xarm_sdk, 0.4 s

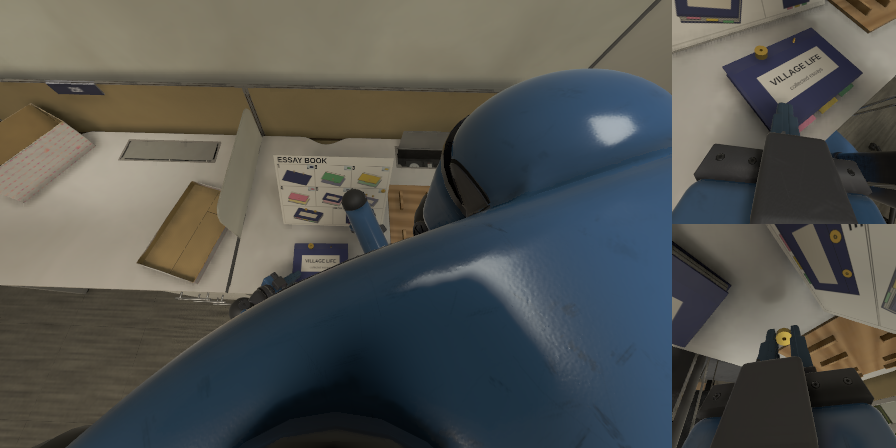R 270 -309 830, -24 -20 -95, 42 -90 8, 20. L 292 0 791, 14 -81 -56, -99 -17 -1, 0. Base. Head -34 66. Camera 78 -33 1635, 33 -22 -92, -56 -83 0
right.set_servo_cartesian([270.0, -309.2, 829.9, 175.2, 17.6, 23.7])
right.set_gripper_position(185)
left.set_servo_cartesian([292.0, -0.1, 791.5, -179.5, -55.6, -80.5])
left.set_gripper_position(0)
base.move(0.0, 0.0, 0.0)
head.move(-34.0, 66.4)

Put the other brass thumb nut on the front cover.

right.set_servo_cartesian([298.7, -242.9, 828.6, 178.0, 10.0, 39.6])
right.set_gripper_position(4)
left.set_servo_cartesian([290.9, 0.1, 787.6, -179.9, -55.1, -80.1])
head.move(-33.9, 66.4)
